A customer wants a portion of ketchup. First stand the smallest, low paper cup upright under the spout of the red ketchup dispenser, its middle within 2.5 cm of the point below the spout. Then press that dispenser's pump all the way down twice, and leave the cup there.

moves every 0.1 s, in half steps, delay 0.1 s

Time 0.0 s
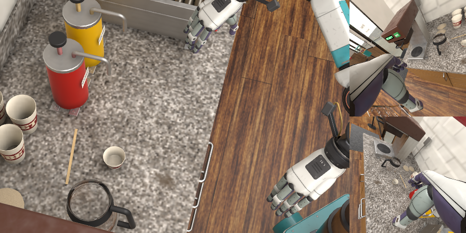C560 R544788470500600500414500449093t515490622i521603619m504605623r487605619l472601598e616788524 L581781369500600500586500551093t515510622i521397619m504395623r487394619l472398598e658759325

hold
R495506496500502500500
R484514489500506500500
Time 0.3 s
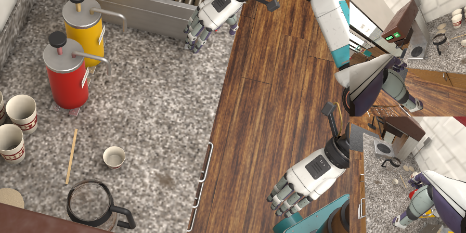C560 R543789470500600500414500450093t515490622i521603619m504605623r487605619l472601598e616788524 L581781369500600500586500551093t515510622i521397619m504395623r487394619l472398598e658759325

R467528480500512500500
R451544470500520500500
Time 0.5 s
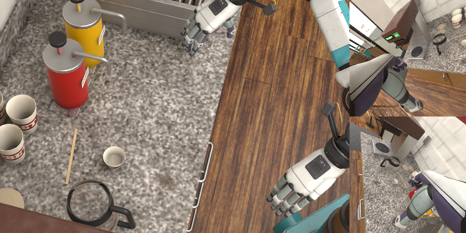C560 R540792468500600500412500453093t515490622i521603619m504605623r487605619l472601598e615787523 L581781369500600500586500551093t515510622i521397619m504395623r487394619l472398598e658759325

R440554463500524500500
R435556462500524500500
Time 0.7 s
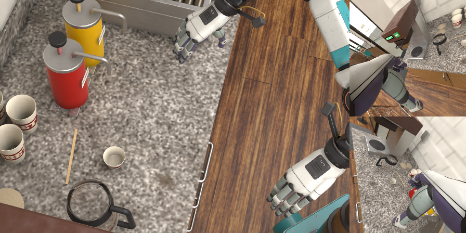C560 R533798464501600500408501462093t515490622i521603619m504605623r487605619l472602598e612784520 L581781369500600500586500551093t515510622i521397619m504395623r487394619l472398598e658759325

R432558462500526503500 L503498500
R432558459500526503500
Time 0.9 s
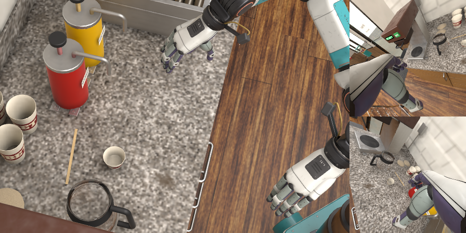C560 R527803461501600501405501468093t515490622i521603619m504605623r487605619l472602598e611783519 L581781369500600500586500551093t515510622i521397619m504395623r487394619l472398598e658759325

R434560460498526501500
R434562460498526501500
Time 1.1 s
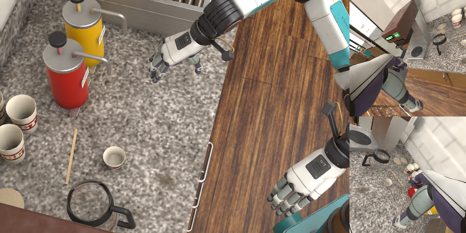C560 R518811455501600500402501481093t515490622i521603619m504605623r487605619l472602598e605777511 L581781369500600500586500551093t515510622i521397619m504395623r487394619l472398598e658759325

R435564462500526503500
R438564462500526503500
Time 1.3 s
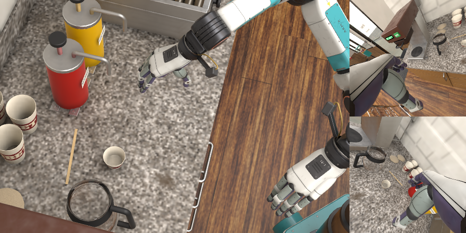C560 R511818451501600501400501490093t515490622i521603619m504605623r487605619l472602598e600774504 L581781369500600500586500551093t515510622i521397619m504395623r487394619l472398598e658759325

R439568464500526503500
R442570464498526501500
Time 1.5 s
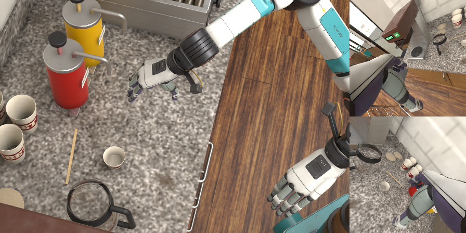C560 R504826447501600501400501500093t515490622i521603619m504605623r487605619l472602598e594772497 L581781369500600500586500551093t515510622i521397619m504395623r487394619l472398598e658759325

R444574467498528501500
R445576469500528503500
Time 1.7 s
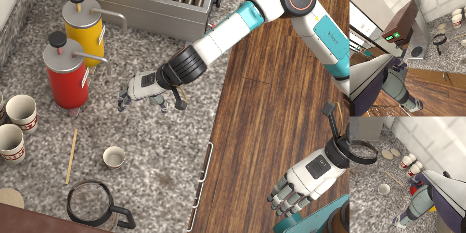C560 R498835443501600500401501511093t515490622i521603619m504605623r487605619l472602598e588772488 L581781369500600500586500551093t515510622i521397619m504395623r487394619l472398598e658759325

R451578470500526503500e445530436
R452580471500526503500e444550447
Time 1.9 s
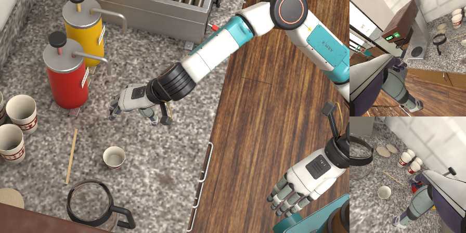C560 R492843439501600500402501521093t515490622i521603619m504605623r487605619l472602598e582775481 L581781369500600500586500551093t515510622i521397619m504395623r487394619l472398598e658759325

R456580476500526503500e449552448
R463576478498524501500
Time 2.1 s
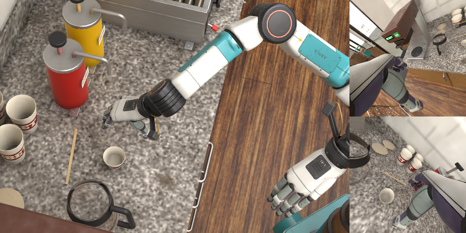C560 R487853437501600500405501530093t515490622i521603619m504605623r487605619l472602598e576782475 L581781369500600500586500551093t515510622i521397619m504395623r487394619l472398598e658759325

R472560481498518501500
R481540489500512503500e479534476
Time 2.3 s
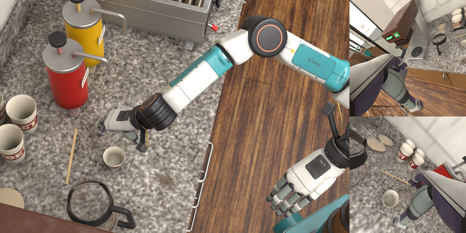C560 R484859435501600500407501536093t515490622i521603619m504605623r487605619l472602598e574784471 L581781369500600500586500551093t515510622i521397619m504395623r487394619l472398598e658759325

R491520495e486528495
R497506500500502500500
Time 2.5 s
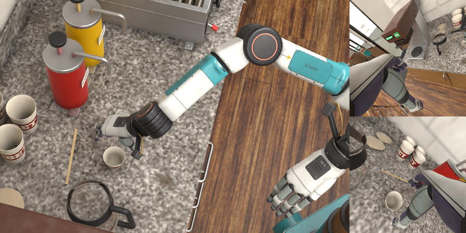C560 R482863433500600500408500540093t515490622i521603619m504605623r487605619l472602598e571789468 L581781369500600500586500551093t515510622i521397619m504395623r487394619l472398598e658759325

hold
hold
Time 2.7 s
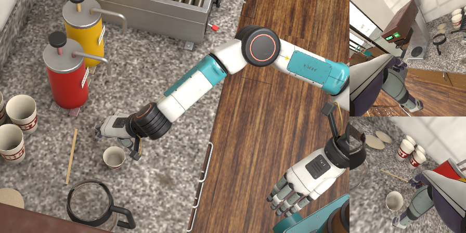C560 R482863434501600500408500540093t515490622i521603619m504605623r487605619l472602598e571789468 L581781369500600500586500551093t515510622i521397619m504395623r487394619l472398598e658759325

hold
hold
hold
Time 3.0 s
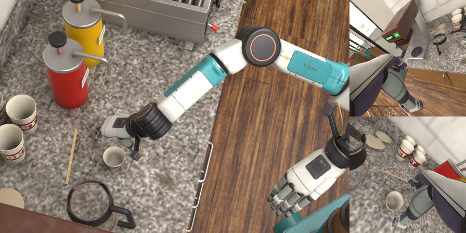C560 R482863433500600500408500540093t515490622i521603619m504605623r487605619l472602598e571789468 L581781369500600500586500551093t515510622i521397619m504395623r487394619l472398598e658759325

R501498502
hold
hold
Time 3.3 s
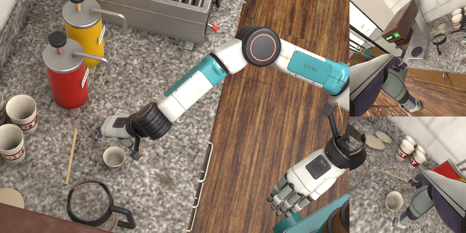C560 R482863434500600500408500540093t515490622i521603619m504605623r487605619l472602598e571789468 L581781369500600500586500551093t515510622i521397619m504395623r487394619l472398598e658759325

R500498500
hold
R500502500t500502500i500498501m500498500r500498500l500499501
R498512497t500504501m500499500
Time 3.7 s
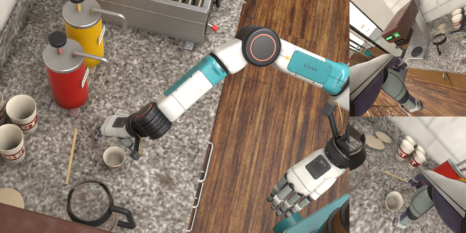C560 R482863434500600500408500540093t515490622i521603619m504605623r487605619l472601598e571789468 L581781369500600500586500551093t515510622i521397619m504395623r487394619l472398598e658759325

R497526492t500509502i500496502m500497501r500495500l500496502
R495544491t500502500i500498501m500497500r500498500l500498501
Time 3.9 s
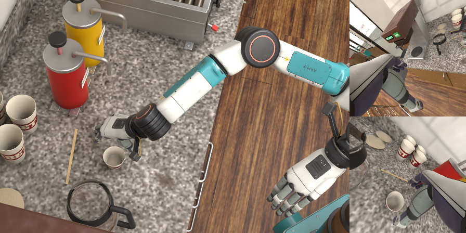C560 R482866433500600500408500540093t515494623i521601620m504604623r488603620l472600599e570791467 L581781369500600500586500551093t515510622i521397619m504395623r487394619l472398598e658759325

R493552491t500502499i500496501m500496500r500495500l500497501
R495550494i500496501r500496500l500499500
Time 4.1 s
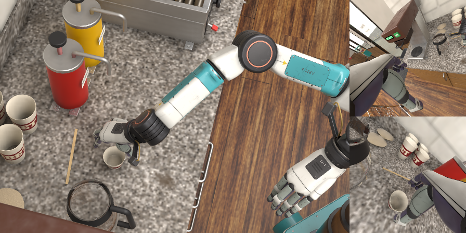C560 R481872432501600500408500540089t515496623i521599620m504601623r488601620l472598600e569794465 L581781369500600500586500551093t515510622i521397619m504395623r487394619l472398598e658759325

R500542497t500502499m500496500r500496500l500501500
R503532500t500504500i500499500m500496500r500497500l500501500
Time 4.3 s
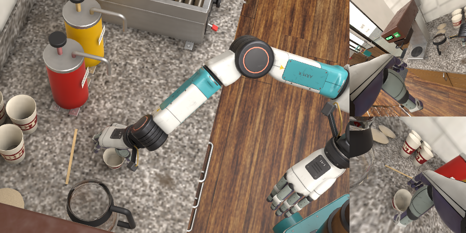C560 R481876431501600500408500540087t515496622i521597621m504600623r488598620l472597600e568795464 L581781369500600500586500551093t515510622i521397619m504395623r487394619l472398598e658759325

R501524502m500496500
Ri500499500l500499501
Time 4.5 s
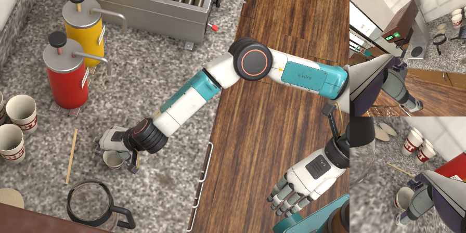C560 R481879431500600500408500540083t515498622i521596621m504597623r488596620l472599600e567797463 L581781369500600500586500551093t515510622i521397619m504395623r487394619l472398598e658759325

R500502500i500498501l500496502
Rt500499500i500494502r500501500l500499500
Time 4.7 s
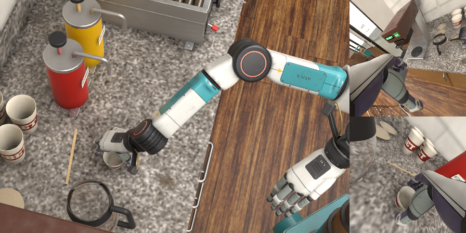C560 R481880432500600500408500540081t515500622i521595621m504596623r488596620l471597601e567798463 L581781369500600500586500551093t515510622i521397619m504395623r487394619l472398598e658759325

Rt500503500i500486502m500497500r500497500l500498501
Rt500507500i500491501m500493500r500494500l501497501
